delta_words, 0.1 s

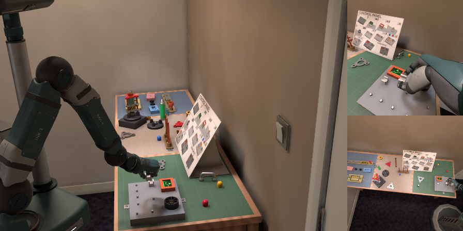R -127 740 1272, -10 84 53, 98 0 19, 6, tips 15 32 124, 16 63 125, 7 45 63. Base. Camera 867, -1 36 93, 100 4 0

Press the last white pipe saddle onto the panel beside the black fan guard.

R right 5 down 6 near 8 cw 1 close 6t504531486i506470486m500499500 B500500500
